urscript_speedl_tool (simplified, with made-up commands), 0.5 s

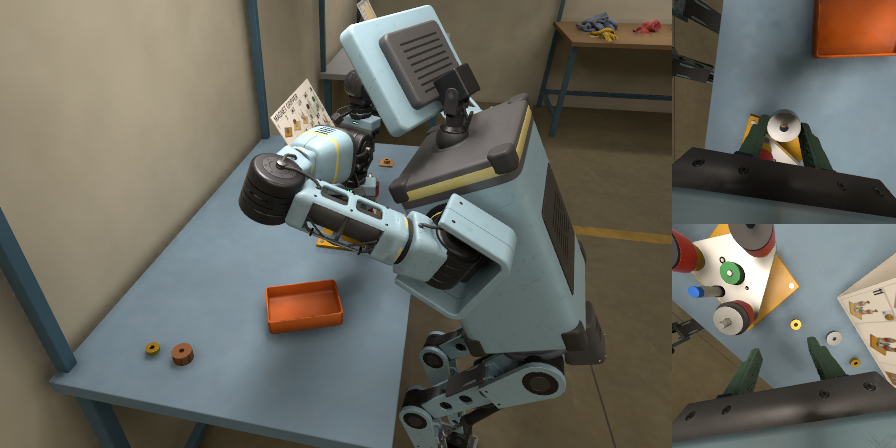R 64 588 1251, 0 100 -1, -78 1 63, 64. L 32 634 949, 0 100 0, -100 0 9, 42. Base. Camera 774, -1 56 83, 100 1 0

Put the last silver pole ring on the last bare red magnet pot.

right: speedl(in_tool([-0.111, 0.167, 0.087, 0.00, -0.02, 0.00]), a=5)
right: rq_move(107)
left: speedl(in_tool([-0.165, -0.040, -0.119, 0.00, 0.00, 0.00]), a=5)
left: rq_move(181)
set_base([0.000, 0.000, 0.000])
